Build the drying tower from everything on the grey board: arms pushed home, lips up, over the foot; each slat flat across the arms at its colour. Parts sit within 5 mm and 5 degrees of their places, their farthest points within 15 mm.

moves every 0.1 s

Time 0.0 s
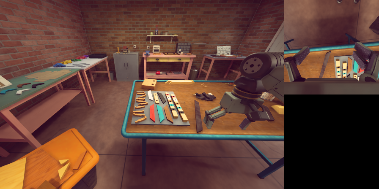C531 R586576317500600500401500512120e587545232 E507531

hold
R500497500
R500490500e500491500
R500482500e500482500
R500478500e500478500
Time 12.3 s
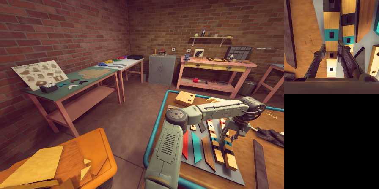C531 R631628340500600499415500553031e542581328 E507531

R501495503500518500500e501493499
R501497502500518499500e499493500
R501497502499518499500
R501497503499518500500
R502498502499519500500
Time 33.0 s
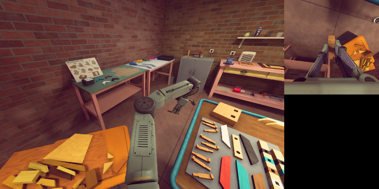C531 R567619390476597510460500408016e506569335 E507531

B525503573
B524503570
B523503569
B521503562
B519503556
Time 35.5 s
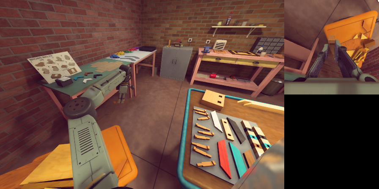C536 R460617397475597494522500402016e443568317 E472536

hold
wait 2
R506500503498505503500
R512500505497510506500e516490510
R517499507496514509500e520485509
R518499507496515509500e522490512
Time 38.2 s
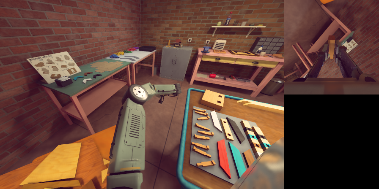C536 R513616411420548536441433455016e496562333 E471536

R527501500495514512500
R528501500494514512500
R529501499494513512500
R530501498494513512500e522498497
R530501498495513512500e521501498
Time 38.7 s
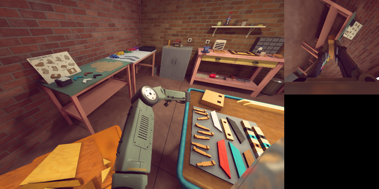C536 R529617410422534552449417478016e507563332 E471536

R532500497495513512500e518504498
R533501496494513513500
R532501495494513513500
R534501494495513513500
R535501493495513513500
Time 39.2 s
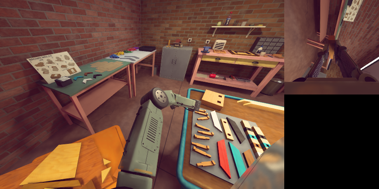C536 R547617408430522568468405498016e517565330 E471536

R536502492495512513500
R538502491495512514500e524501492
R537501491495512514500e523500492
R537501489495512514500e522500492
R537501488496511513500e521501491
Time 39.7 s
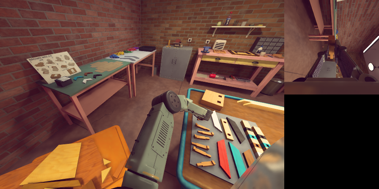C536 R568618403443512581496401512016e530565326 E471536

R538501488496511514500
R539501488496512514500
R539501487496512515500
R539501485496511515500e513509494
R540501484497512515500e511510495
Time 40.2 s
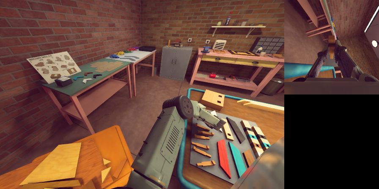C535 R589619396459505591526405518016e540568322 E471536

R538500484498512515500e514506493
R538499483498511515500e513507493
R538499483498511515500
R538500482498511515500e512505492
R538498480499511516500e512505492
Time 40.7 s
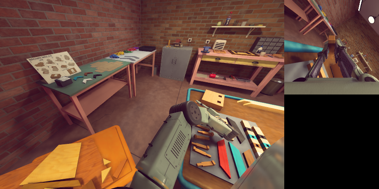C536 R608619388476500597553416513016e547571317 E471536

R538498479499511516500e511504492
R537498479499511515500e509503493
R536498478499511515500e511502492
R535497477499511515500e510499492
R536496476500512516500e508502494
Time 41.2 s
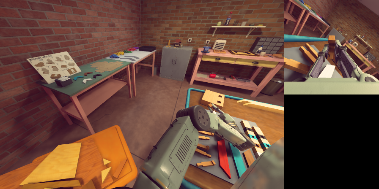C536 R631617375499499600579439500016e553573313 E471536

R534496476500511515500
R534497474500511516500e508498492
R533495474499511515500e507499494
R533495473499511515500
R533496474499512515500
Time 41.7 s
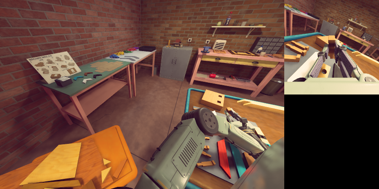C535 R648615362517502599591461485016e558572309 E471536

R533496473498512516500
R531496475497511515500
R532496474496511515500e510489488
R532497474495511515500e510489487
R530500475495510515500e510494487
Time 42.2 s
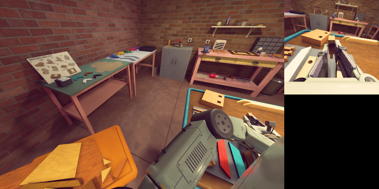C536 R666613348535515592593487466016e563568303 E471536

R524510480496508512500e509503489
R516518487497506508500e509509492
R507515494e504505496
Re501502500
R500500500
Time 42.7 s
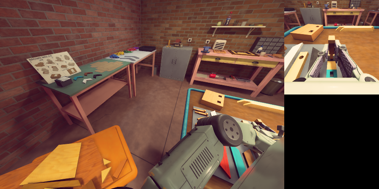C536 R675619340542526587590500457016e566570299 E471536

hold
hold
R500502500
R500505500
R501507500
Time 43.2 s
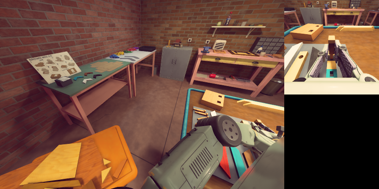C536 R675620340542526587590500457016e567571299 E471536

R501509500499500501500
R500512500498500501500
R500515500498500501500
R500519500498500501500
R500520499
